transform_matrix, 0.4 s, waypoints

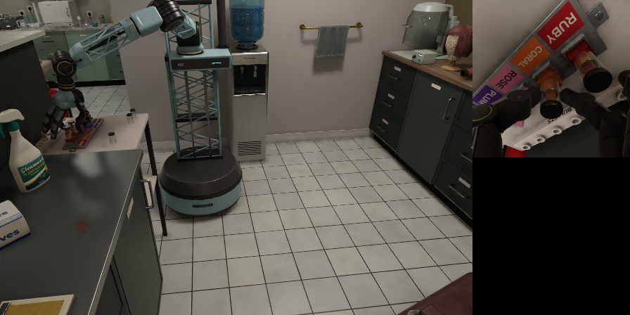R 672 -525 932, -12 -19 -98, 70 -71 5, 23, tips 0 -25 174, 30 95 176, 0 21 177, -30 98 175. Base. Camera 2019 52 1486, -86 9 -50, 12 99 -2
matrix: 0.707 0.697 -0.117 0.672 0.674 -0.715 -0.187 -0.525 -0.214 0.054 -0.975 0.932; gripper: 0.023; thumb: 0.000 -0.025 0.174; index: 0.030 0.095 0.176; middle: 0.000 0.021 0.177; ring: -0.030 0.098 0.175
base: 0.000 0.000 0.000

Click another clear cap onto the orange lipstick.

matrix: 0.707 0.698 -0.117 0.672 0.674 -0.714 -0.187 -0.524 -0.214 0.053 -0.975 0.937; gripper: 0.037; thumb: 0.000 -0.034 0.175; index: 0.030 0.110 0.167; middle: 0.000 0.030 0.177; ring: -0.030 0.112 0.167
